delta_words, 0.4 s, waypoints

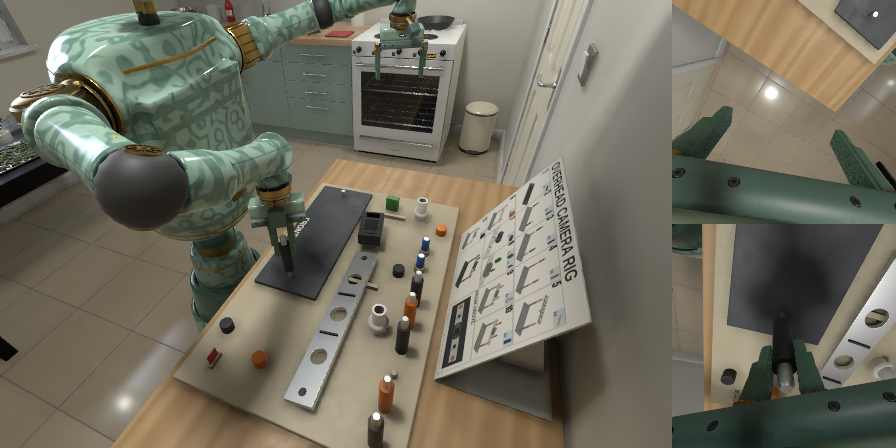R -139 516 537, 3 98 -19, 99 -1 13, 23. L 165 309 1025, 1 100 7, -100 1 4, 110. Base. Camera 632, -3 64 77, 100 5 0

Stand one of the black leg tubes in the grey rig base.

R right 1 down 10 away 1 tipaway 0 close 10 L right 0 B500500500
